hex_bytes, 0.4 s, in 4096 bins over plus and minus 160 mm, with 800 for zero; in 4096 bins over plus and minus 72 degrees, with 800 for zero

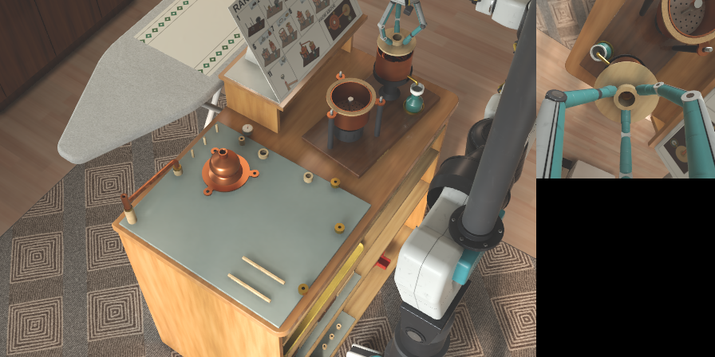R 293 1377 1437, -1 100 1, -85 -1 52, 30, tips 0 -21 199, 19 11 199, -18 11 199. Base. Camera 1615, -3 81 58, 100 4 0

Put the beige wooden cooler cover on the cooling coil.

7FE7FB87E800800800E91800800800800800800800800800800800800
